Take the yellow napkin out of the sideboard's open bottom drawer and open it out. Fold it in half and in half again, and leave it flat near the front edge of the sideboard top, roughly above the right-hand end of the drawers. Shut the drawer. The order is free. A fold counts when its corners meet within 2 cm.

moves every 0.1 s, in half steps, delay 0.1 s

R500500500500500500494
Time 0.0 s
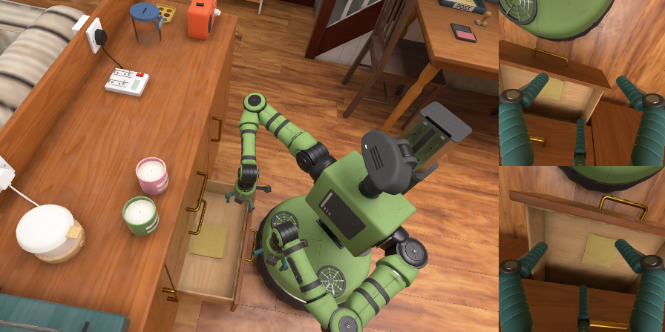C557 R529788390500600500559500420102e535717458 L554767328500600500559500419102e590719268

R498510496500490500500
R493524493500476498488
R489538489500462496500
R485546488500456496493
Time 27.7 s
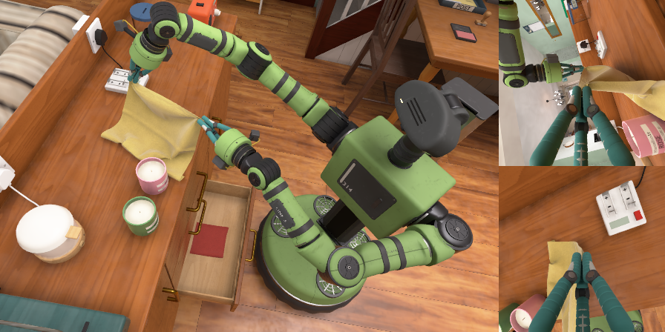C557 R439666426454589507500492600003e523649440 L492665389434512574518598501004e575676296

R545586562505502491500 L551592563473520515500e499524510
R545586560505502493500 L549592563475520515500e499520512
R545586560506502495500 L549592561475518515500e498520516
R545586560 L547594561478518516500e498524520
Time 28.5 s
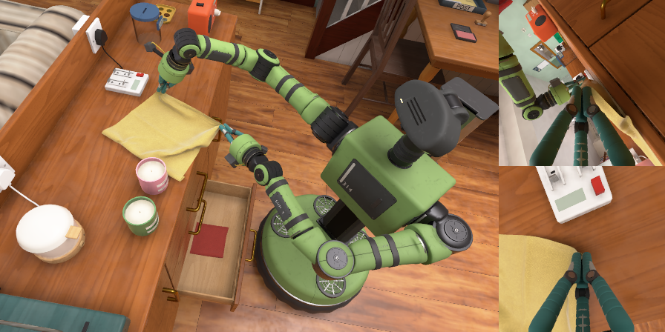C557 R452692445459590513501487599003e536669459 L506693407446521582499597474004e575684302

Le501506506
L506508503
R502502500
hold
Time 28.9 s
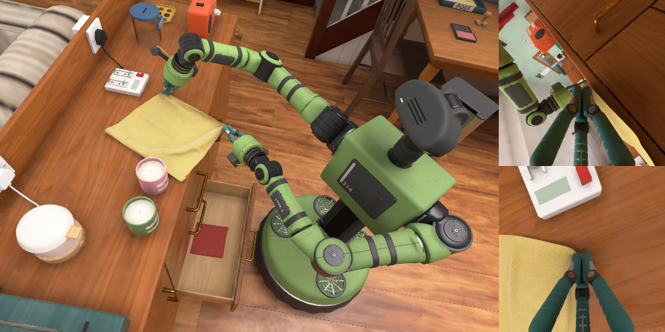C557 R453694446460591513500486599003e537670461 L507695409447522582497596472004e575685303

hold
hold
R493460493 L495458490508496495500
R488420483 L488416481517490492500
R481384474498500502500 L483380472525486487500
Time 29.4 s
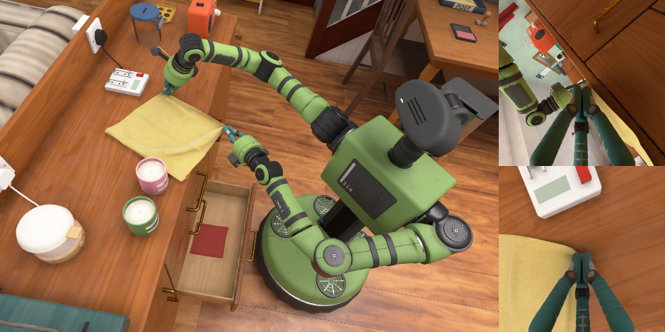C557 R453692446460591513500486599003e535668459 L507693409447522582499597474004e575684303

R481374470498500504500 L480372466527484487500
R476378466497502508500e467428453 L474374461529486487500e499478488
R472382463497502510500 L467376455531486489500e497476492
R467386459498502514500 L460380446535486490500e499474488
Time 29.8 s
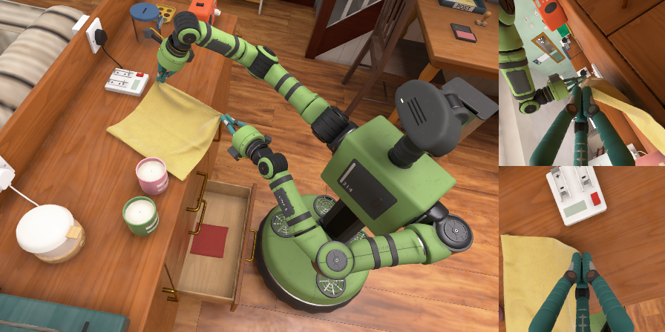C557 R449670440457590511501488599003e529656451 L502670402441513580509599491004e574681301

R465386453498502518500 L457382440535484490500
R463392452496502521500 L455386436535484492500
R460394450496504523500 L453390437535484490500e500476496
R458400448495504525500 L449396433535484490500e499460492
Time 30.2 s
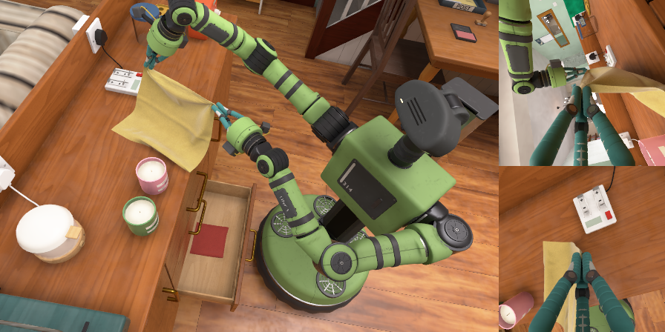C557 R444653433450586510503490599003e526645442 L496653394435503576514599509004e574677300

R454408445495504527500 L444402430535484490500e499458494
R452422443493502529500 L442416426533484490500e498462496
R448434443493502531500 L438430426531484491500e500462500
R446446443491502533500 L436442426529482489500e502460500
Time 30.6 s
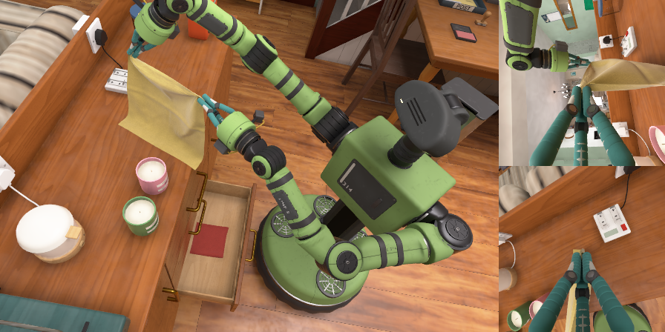C557 R437638424438578508506494600003e524637433 L487637383429493570519594528004e574670300

R441454442492502535500 L431450423527482489500e499456506
R441460442490500537500 L429452421527482489500e501464514
R441462442490500537500 L431456421527482489500e496466523
R450468451491500531500 L440462432523484491500
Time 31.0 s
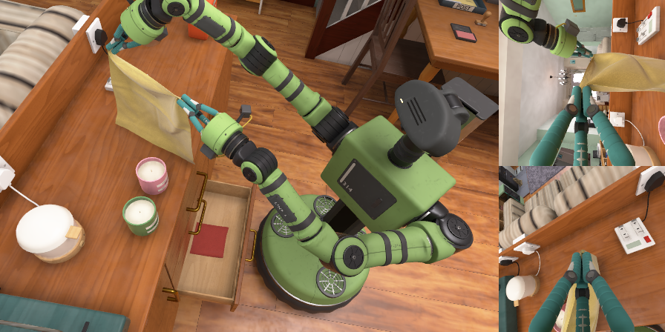C557 R428630414424565505507501600003e523636428 L476629371422488562522587544004e574663302

R460474462493502525500 L452470445517488492500
R476486480 L470482465512492497500
R485496494499502508500
hold
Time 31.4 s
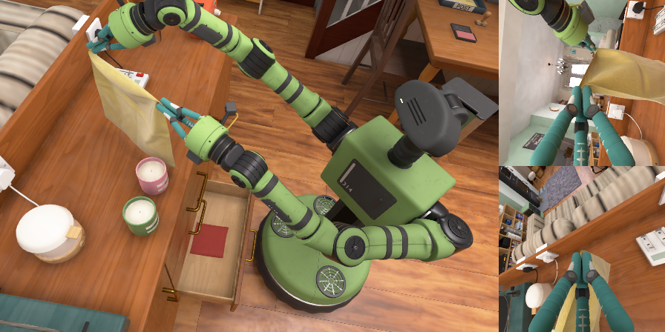C557 R422626408417555503507506600003e522636426 L469625364418486556523581553004e574660306

L497498494
R498504504
hold
hold
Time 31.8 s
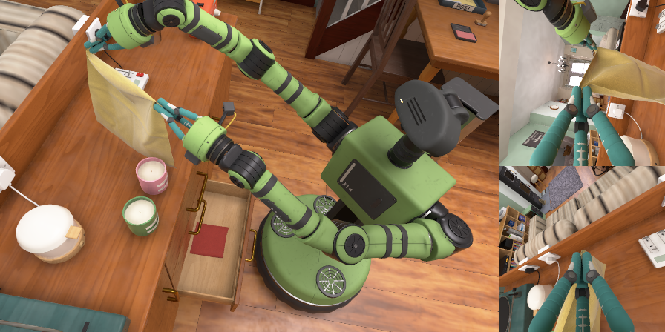C557 R421625407416555502507506600003e522636426 L468624363418486555523581554004e574660306

hold
hold
hold
hold
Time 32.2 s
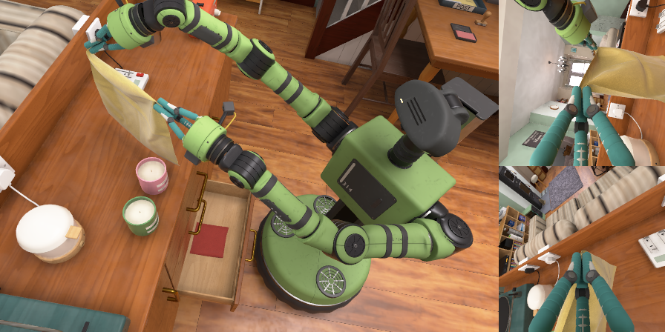C557 R421625407416555503507506600003e522636426 L468624363418486555523581554004e574660306

hold
hold
hold
hold
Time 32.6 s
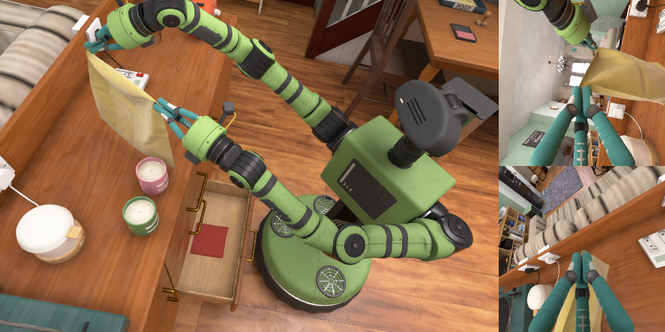C557 R421625407416555503507506600003e522636426 L468624363418486555523581554004e574660306

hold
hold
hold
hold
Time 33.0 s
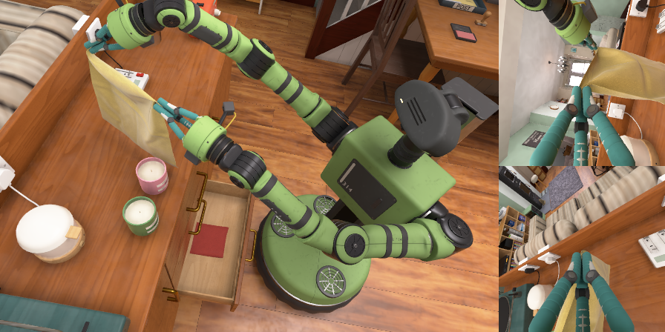C557 R421625407416555503507506600003e522636426 L468624363418486555523581554004e574660306

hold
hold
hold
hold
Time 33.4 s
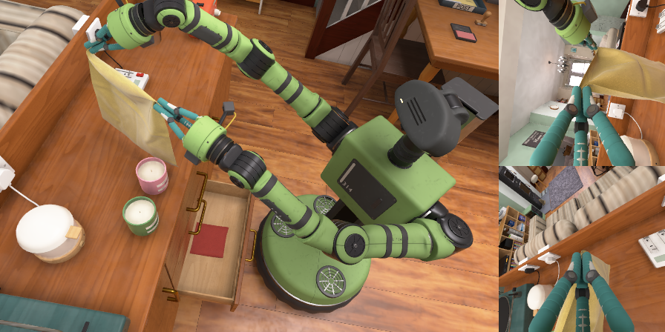C557 R421625407416555503507506600003e522636426 L468624363418486555523581554004e574660306

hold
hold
R519522530504502485500 L522518522490504503500
R542540556507504471500 L547536547483508506500
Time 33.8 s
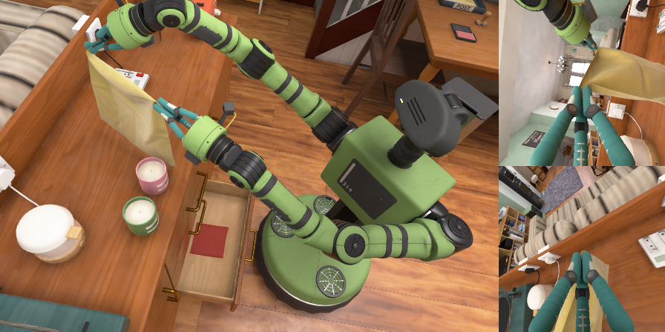C557 R421625407416555503507506600003e522636426 L468624363418486555523581554004e574660305

R563558578508506459500 L568556569475514507500
R567566583507506455500 L574566575473516509500
R567574579507504455500 L572574573473518509500
R562580576505504455500 L570580569473518511500e503542474
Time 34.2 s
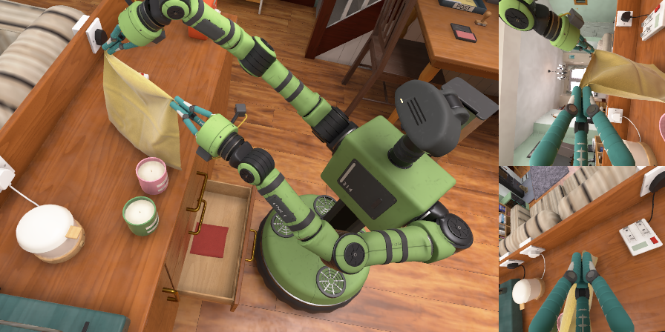C557 R432635420432573507510500600003e523638431 L480634375423491564523589539004e574667300

R562586572506504459500 L568584569473518511500
R560588572504504463500 L566588567473518511500
R560590570503502468500 L564592568475518511500
R560590568503502472500 L561592566475518513500
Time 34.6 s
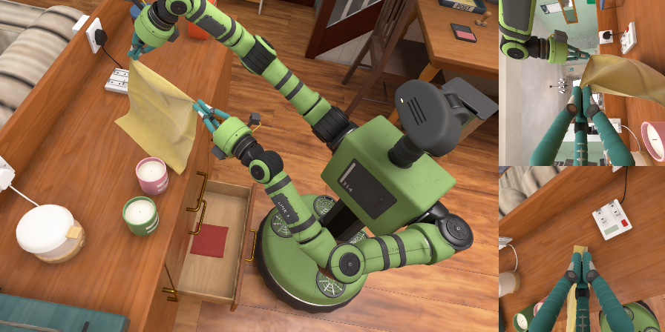C557 R441646429447584509511496599003e525643439 L489646385430496571520594526004e575674297

R559592566503502475500 L561594564477520513500
R559592566504502481500 L561594564477520514500e502532500
R559592566505502487500 L561594564477518514500e504530500
R559592566505502491500 L561594564477518514500e503532506
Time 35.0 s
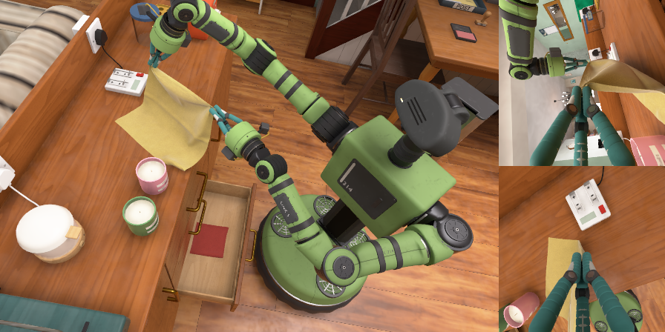C557 R452663441458590511511493599003e529654450 L500663397438501579514598510004e575680297

R559592564508502495500 L561592564479518512500
R559592562508502495500 L561592564479518512500
R557590560508502497500 L559590560479518514500
R557588560506502495500 L557588558480520516500
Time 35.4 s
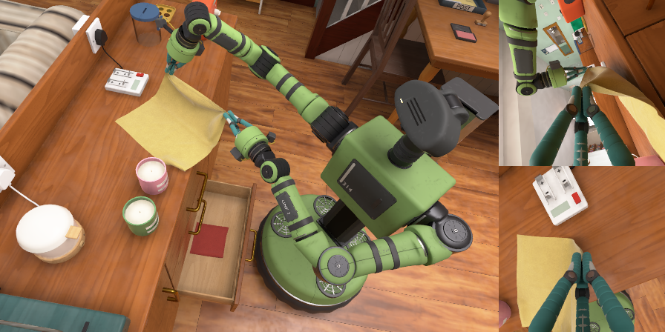C557 R460675450460590515512489599003e537668460 L509676406445505583508600499004e576686300

R557584560506502495500e552582537 L555584559480520516500
R557580558506502495500e556572534 L557578558482520516500
R555566559508500495500e560560532 L554566557481518514500
R554552557508500495500e560534532 L554550555483518514500
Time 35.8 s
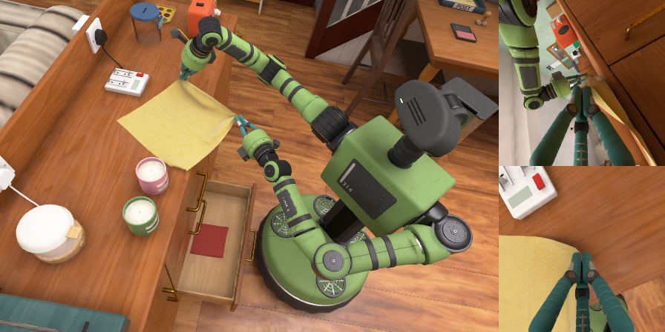C557 R470690460462591518513486598003e546680466 L519691417454510588497599487004e576689303

R548532551e555518528 L547532547487514511500
R538522540506502497500e547508523 L538522538491512509500
R525512525 L523512524
L511506511496504502500
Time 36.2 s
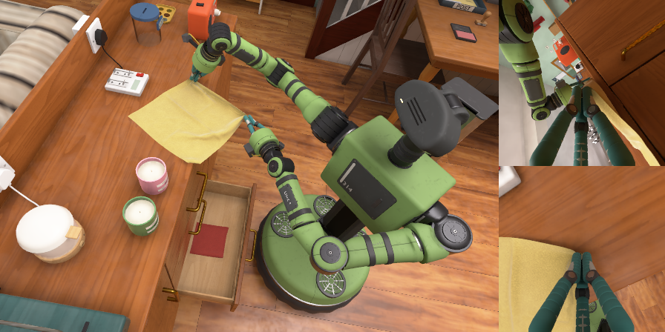C557 R477694467464591521513482598003e553682470 L526695424460513591490598481004e575689307

hold
hold
hold
hold
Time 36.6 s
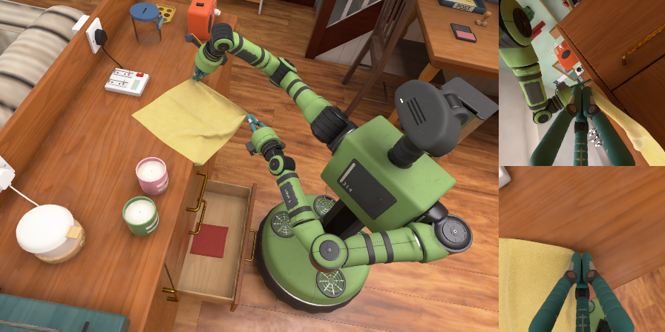C557 R477694468464591522513482597003e554682470 L526696424460514591489597480004e575689307

hold
R488474485500498500500 L488472485505496493500
R476448468498496500500 L477444470509490487500
R463422454498494502500 L465418457514486480500
R460416448496494502500 L463412452516484478500
R454414449496494502500 L457412452520484476500e498468478
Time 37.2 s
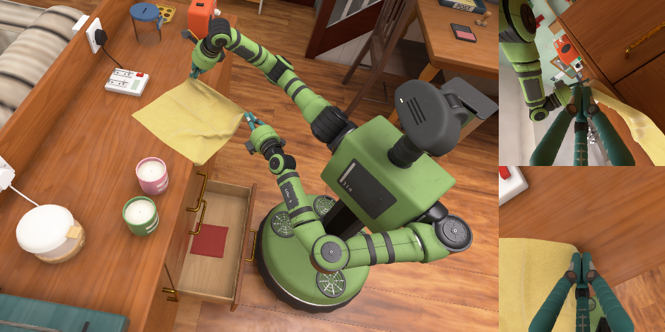C557 R472684462463591519511483598003e546675467 L522685419456513589499599486004e575685304

R448416447494496503500 L455410453522482476500e498466480
R444416444 L449410451525482473500e498468484
R439418442494498505500 L446410449525482473500e499472488
R440420444497498506500 L445416452527482471500
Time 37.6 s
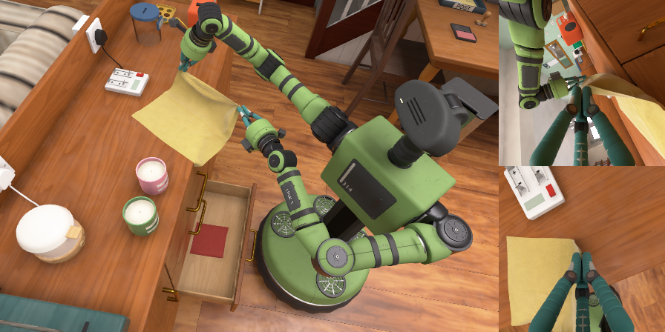C557 R465672454462591516509486599003e535665459 L515672412450509586513599497004e574679301

R438426448495498509500 L445422456527482471500
R437432452497498510500 L443428460525482473500
R435438455497498510500 L444432462525484475500
R435442457497500512500 L442436462525484475500e495476513
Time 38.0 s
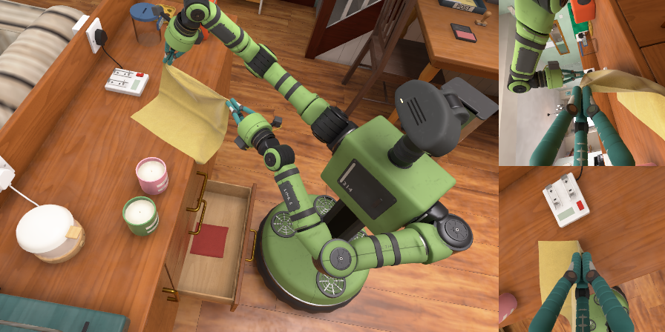C557 R454660445458590513509490599003e527655448 L505659405443506582529595513004e574676302

R435446459499500512500 L442442462525484475500
R444454464499500510500 L448450469522486478500
R455462473499498508500 L459460476518488482500e497474510
R474476483 L476476484
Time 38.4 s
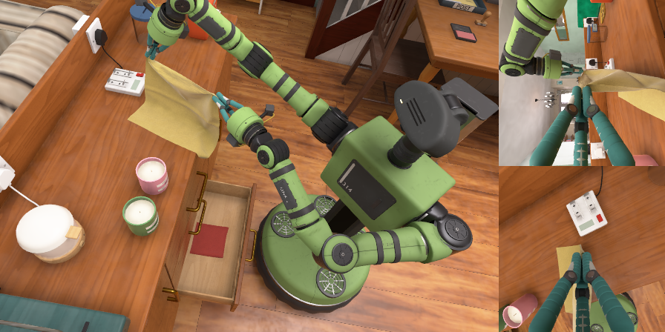C557 R444651439453588512509491599003e523646437 L496650399437504578540587528003e573672305

R487488493500500504500 L489488493
L498498498
hold
hold
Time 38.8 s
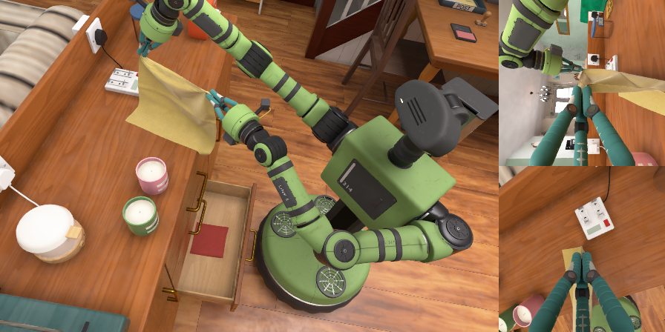C557 R442648437452587512509491599003e522645436 L494648398435504576542585532004e573671305

hold
hold
hold
hold
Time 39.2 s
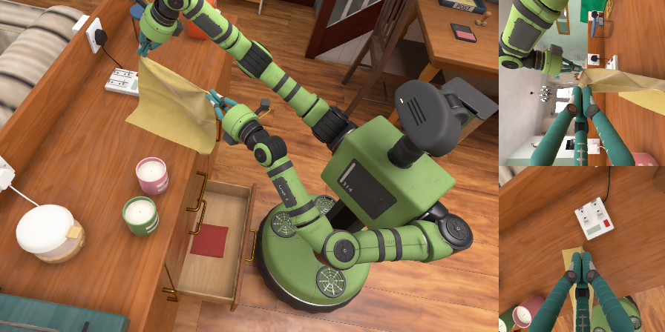C557 R442649437452587512509491599003e522645436 L494648398435504576542585532004e573671305

hold
R507520507502496496500 L518518518502506496500
R515538512503494492500 L534536537501512494500
R522554520505492489500 L550552553501516492500e499530508
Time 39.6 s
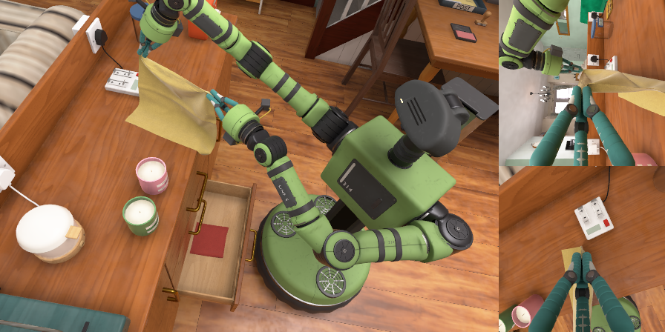C557 R443651438453587512507491599003e522646437 L496650400437504578544584531004e573672305

R522560520505490487500 L550556557503518490500e500522504
R519564512503490490500 L548562551504516485500e502518500
R514570500501492490500 L540568540508512479500e500520502
R502576486 L524576520511506471500e504536498
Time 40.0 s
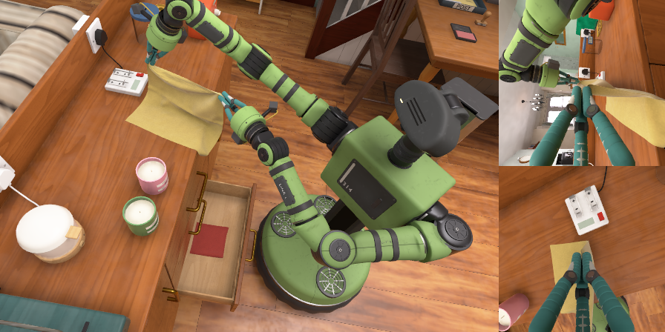C557 R446662440458590511501488599003e524653444 L504661410445507583555579529003e573676306

R491580471498498496500 L508580499514502462500
R479574458496498498500 L491576475514496458500
R474566448496498500500 L482568460515494454500
R472558447496498500500 L475560450513490454500
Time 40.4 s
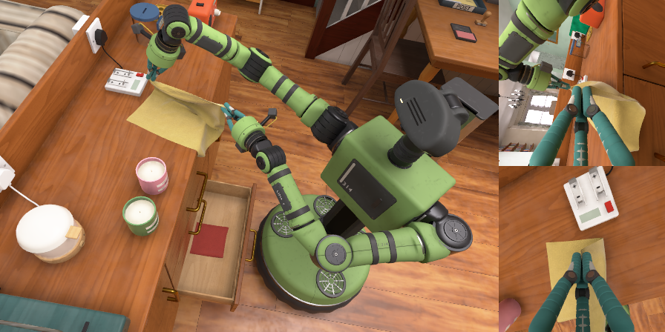C557 R443674434459591509500490600003e524658446 L503674406446514583571561536003e574683305

R472552445496498502500 L472554447515490452500
R472548447494498503500 L474550448515490454500
R472544449494498503500 L475548450517488454500
R475542452 L477546452517488456500e506516485
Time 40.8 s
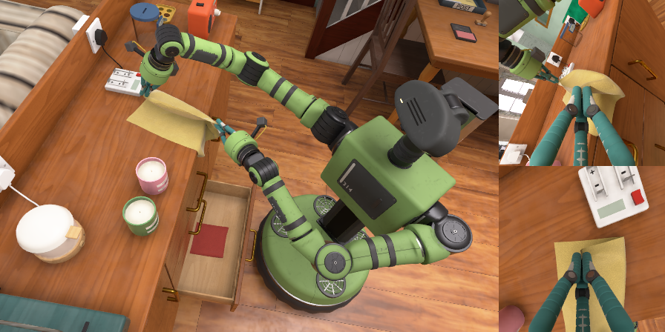C557 R439682425458591506499493600003e522660443 L499682398446521581581537545003e575687302

R477538454496498500500 L477544456518486458500
R482532462 L480538460516488464500
R485526469496500500500 L485530469513490470500
L490516483
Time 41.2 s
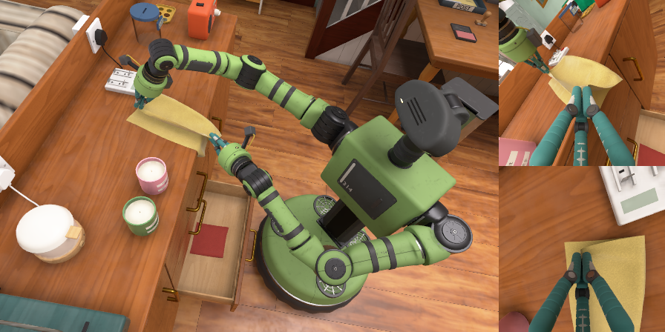C557 R435687419458591504499495600003e520661440 L495688392445525580584516552003e577690300

R495508492 L495508492
hold
R500500500
hold
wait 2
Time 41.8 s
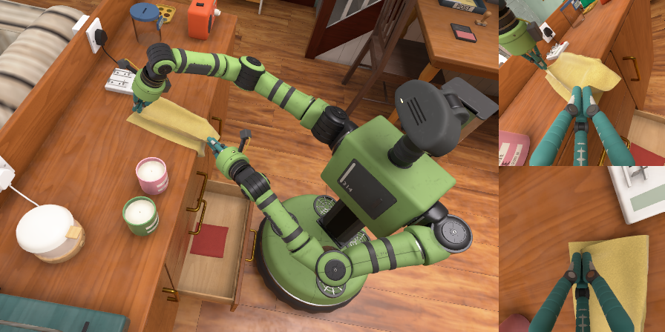C557 R435688418458591504499495600003e520661440 L495689391445526580584514553003e577690300

hold
L500500500500500498500
hold
R498502498 L500502496502498496500
R495512490 L497512488509492489500
R492526485 L494526481512488485500
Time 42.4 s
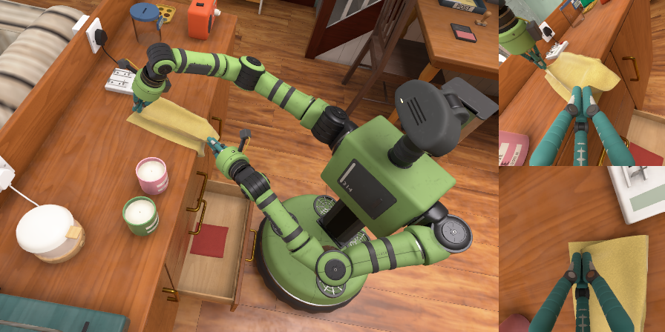C557 R435688418458591504499495600003e520661440 L495689391445526579583512554003e577690300

R494540485 L492542479512488485500
R495544488500500500521 L492544483507494491521
R498532496 L495534490
L498516496500500500500
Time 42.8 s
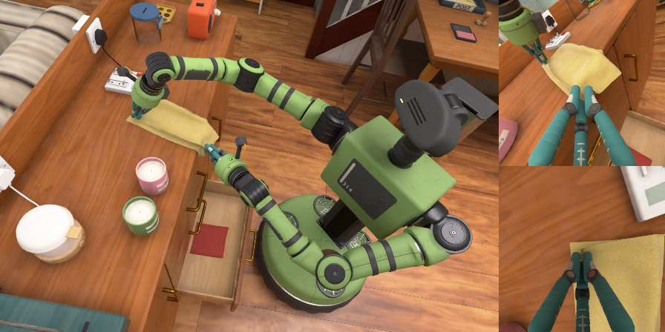C557 R434694416457590504499495600023e520663440 L494696388443526578581503558025e578695299

hold
R498510500
hold
hold
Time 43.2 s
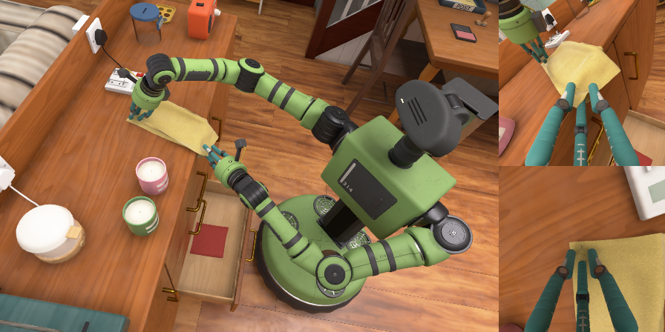C557 R434694415458590504499495600022e520663440 L494696388443526578581503558025e578695299

hold
hold
hold
hold
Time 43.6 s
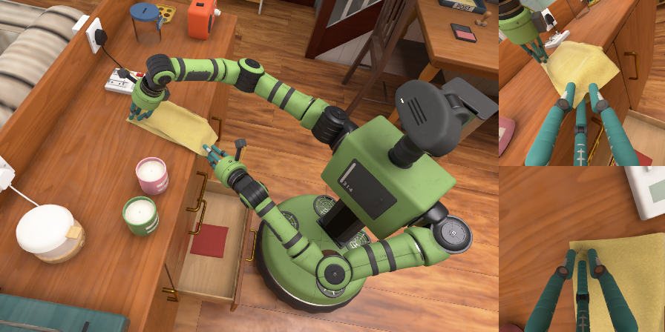C557 R434695415458590504499495600022e520663440 L494696388443526578581503558025e578695299

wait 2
R508466501500506498503 L521490470498500502503e512498459
R520432502498514496511e499470488 L542480441495500507506e526496423
R532422501493534491500e496462482 L554478420490500515500
R540436502489552487506 L552484424486502524500e540514419
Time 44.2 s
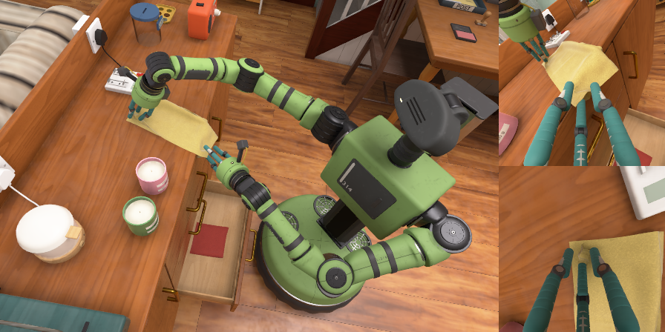C557 R435689416459591505503496600035e519660439 L497694382442526577581506558031e581695290

R539464506484568484500 L542496437483504528500e540532443
R535482508482574482506 L532504446481504530504e540542460
R535488506482574482500 L527506451479502532500
R539490504482574484504 L527504453479502532500
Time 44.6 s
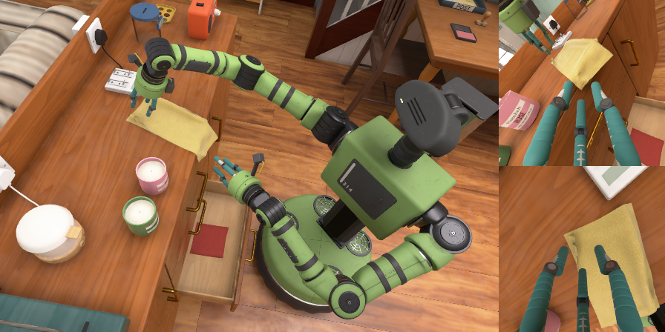C557 R443682417472595510544504590049e518657435 L504693371439523576579527555035e588700281

R541494504482574486500 L524504459481502530500
R541502504485576488504 L521504468481504528503
R540506500485576490500 L517504474483504526500
R542510498485576490504 L516504478482504524500
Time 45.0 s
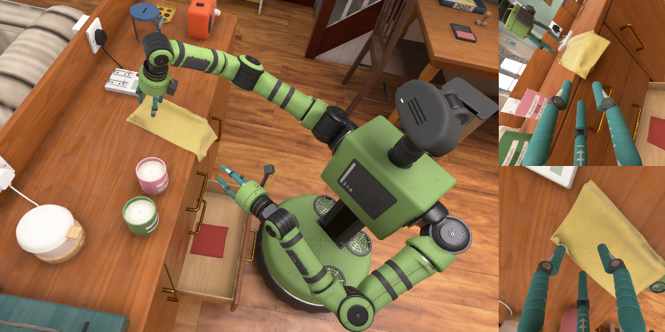C557 R449681417482598510574507567057e518656434 L508694365436521574574544551038e592701275

R542512498485576492500 L512504481482504524500
R544514497487576491504 L510504485482504522500
R544516497487576491500e511508523 L509502487482504522500
R544514497487576491504e513500527 L511502487482504522503
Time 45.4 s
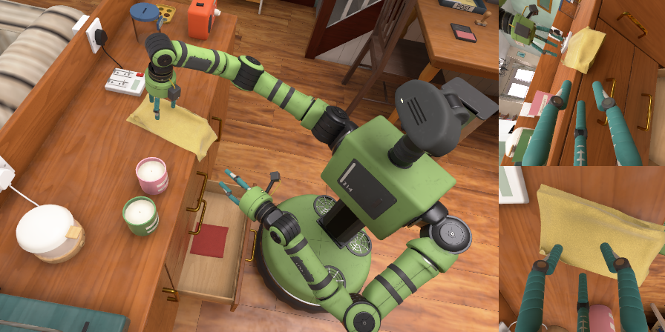C557 R456684416491599508597506524065e519658437 L510694362435519574567560544038e595701271

R544514497487576491500e520500532 L511504487482502522500
R542514496487574491500e517502530 L511504489482502522500
R536514496489564493500 L509504491484502520500
R528510499491552495500 L507502491488502515500
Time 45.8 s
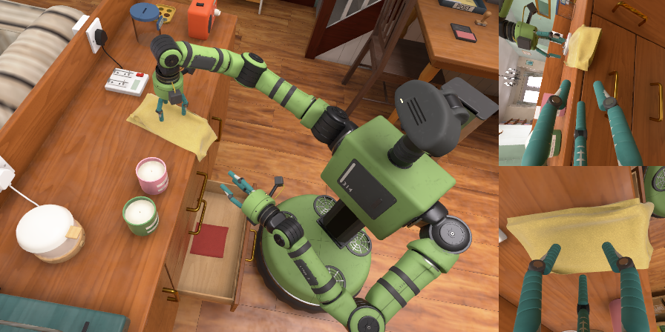C557 R463686416498600503598503481069e522659442 L512695359434518573559572536041e597701269

R518506498494532497500
R510502499496516498503
R502502500498504498503
hold
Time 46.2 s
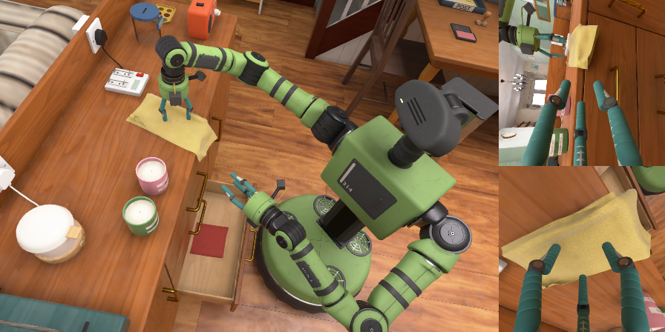C557 R466687415499600500595501468072e523659444 L512695359434518573557575534041e597700268

hold
R500500500
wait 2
R497522494
R497542488
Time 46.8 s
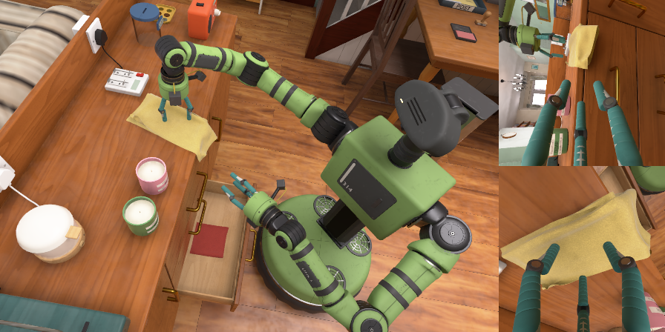C557 R466687415500600500595500468072e522660443 L512695359434518573557575534041e597700268

R495554488
R495550492
R498534496
R500522498 L500500500
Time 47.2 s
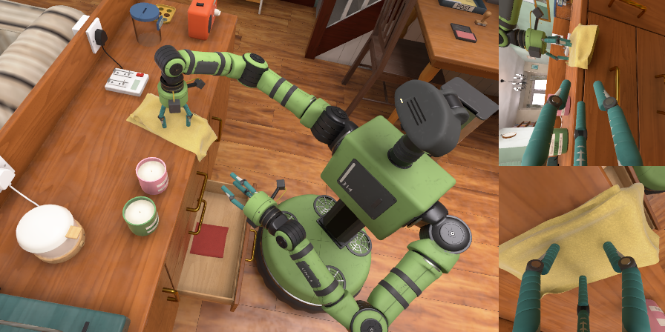C557 R465695414500600500595500468072e523662445 L512695359434518573557575534041e597700268

hold
hold
R500504500500500500497
R500504500500500500508
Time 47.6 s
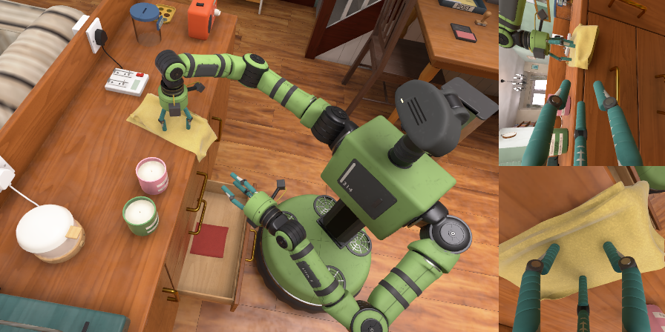C557 R465696414500600500595500468073e523663445 L512695359434518573557575534041e597700268

R500504500500500500490
hold
hold
R498508500500500500509
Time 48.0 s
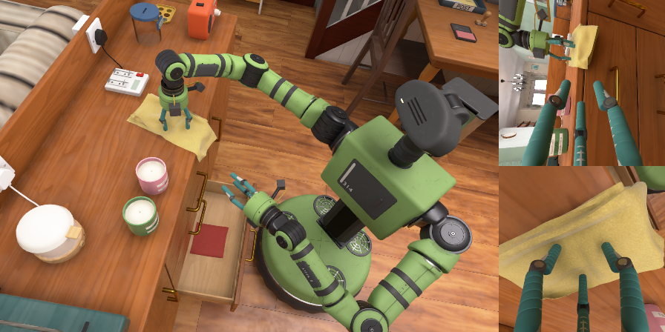C557 R465696413500600500595500468062e523663445 L512695359433518573557575534041e597700268

hold
hold
hold
hold
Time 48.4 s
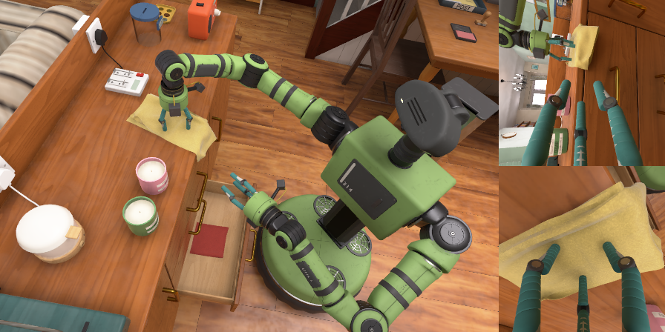C557 R465696413500600500595500468072e523663445 L512695359434518573557575534041e597700268

R489504491500486500500
R480504482500470500500
R475504476500456500500
R478504478500452500500
